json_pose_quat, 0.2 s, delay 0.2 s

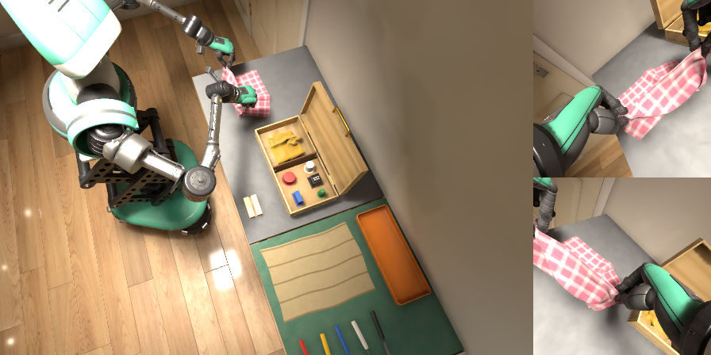R 501 -79 103, 0 6 -100, 98 19 1, 0, tips 16 45 124, 25 51 126, 7 51 127, -10 43 56, -22 42 51. L 493 128 95, -2 -11 -99, -98 17 0, 0, tips 15 -45 124, 24 -50 126, 6 -48 126, -10 -43 56, -22 -42 50. Base. Camera 311 -826 1230, 13 35 -93, 94 -34 0
{"right": {"position": [0.501, -0.079, 0.103], "rotation": [0.018, -0.634, -0.773, -0.021], "gripper": 0.000, "thumb": [0.016, 0.045, 0.124], "index": [0.025, 0.051, 0.126], "middle": [0.007, 0.051, 0.127], "ring": [-0.010, 0.043, 0.056], "little": [-0.022, 0.042, 0.051]}, "left": {"position": [0.493, 0.128, 0.095], "rotation": [0.042, 0.642, -0.765, 0.036], "gripper": 0.000, "thumb": [0.015, -0.045, 0.124], "index": [0.024, -0.050, 0.126], "middle": [0.006, -0.048, 0.126], "ring": [-0.010, -0.043, 0.056], "little": [-0.022, -0.042, 0.050]}, "base": [0.000, 0.000, 0.000]}

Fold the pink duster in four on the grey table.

{"right": {"position": [0.512, -0.078, 0.098], "rotation": [0.018, -0.641, -0.767, -0.021], "thumb": [0.020, 0.079, 0.105], "index": [0.018, 0.032, 0.117], "middle": [0.004, 0.032, 0.114], "little": [-0.021, 0.041, 0.052]}, "left": {"position": [0.506, 0.128, 0.092], "rotation": [0.040, 0.638, -0.768, 0.039], "thumb": [0.020, -0.076, 0.105], "index": [0.018, -0.032, 0.117], "middle": [0.003, -0.031, 0.114], "ring": [-0.010, -0.044, 0.056], "little": [-0.021, -0.041, 0.051]}}
